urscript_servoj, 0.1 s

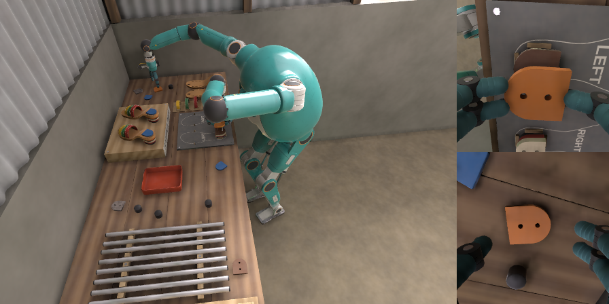R joints 80 95 -75 61 -72 75 -105, 468 -647 55, 0 -1 -100, -2 -100 1, 81, tips 0 -50 145, 12 48 146, -12 48 147. L joints 121 32 -86 125 -88 77 99, 287 -34 79, 0 0 -100, 94 -35 0, 49, tips 0 37 132, 12 -29 131, -12 -29 131. Torso joints 403. Base. Camera 676 976 956, -27 -65 -71, -90 43 -4
servoj([1.3963, 1.6660, -1.3087, 1.0653, -1.2516, 1.3104, -1.8355]) # right
rq_move(91) # right
set_thumb([0.000, -0.050, 0.145]) # right
set_index([0.012, 0.048, 0.146]) # right
set_middle([-0.012, 0.048, 0.147]) # right
servoj([2.1174, 0.5500, -1.4958, 2.1844, -1.5277, 1.3452, 1.7200]) # left
rq_move(157) # left
set_thumb([0.000, 0.037, 0.132]) # left
set_index([0.012, -0.029, 0.131]) # left
set_middle([-0.012, -0.029, 0.131]) # left
set_torso([0.403])
set_base([0.000, 0.000, 0.0000])

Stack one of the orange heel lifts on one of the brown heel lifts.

servoj([2.1033, 0.5736, -1.5073, 2.2051, -1.5486, 1.3401, 1.7167]) # left
rq_move(186) # left
set_thumb([0.000, 0.026, 0.129]) # left
set_index([0.012, -0.021, 0.129]) # left
set_middle([-0.012, -0.021, 0.128]) # left
set_base([0.000, 0.000, -0.0001])
